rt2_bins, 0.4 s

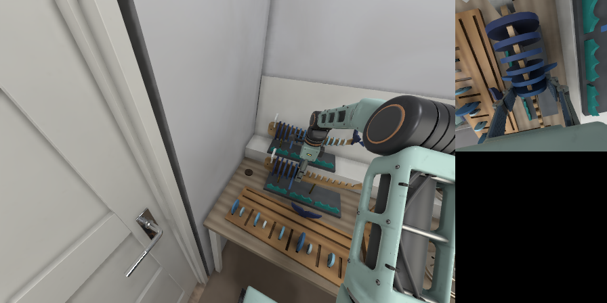R 610 93 134, 1 0 -100, 100 -1 1, 68. Base. Camera -4 173 698, 69 34 -64, 44 -90 0

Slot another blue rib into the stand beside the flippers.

0 128 128 127 130 128 128 107 128 128 128
